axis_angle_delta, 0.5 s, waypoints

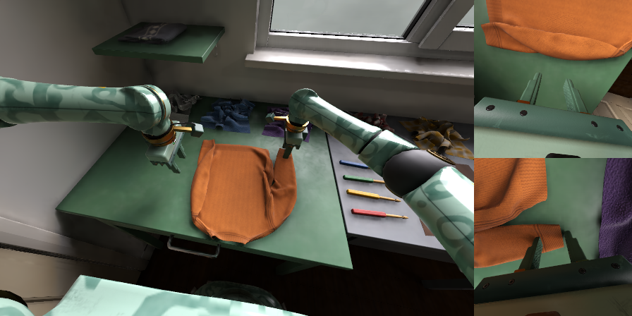R 622 -119 779, 0 1 -100, 100 -1 0, 42. L 452 223 866, 10 -1 -99, -99 0 -10, 41. Base. Head 8 52. Camera 183 10 1267, 61 8 -79, 14 -99 0

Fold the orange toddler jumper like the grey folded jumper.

right position: 0.0 0.0 -0.8
left position: -0.1 -0.1 0.0
base: 0.0 0.0 0.0
head: 0.0 -0.1
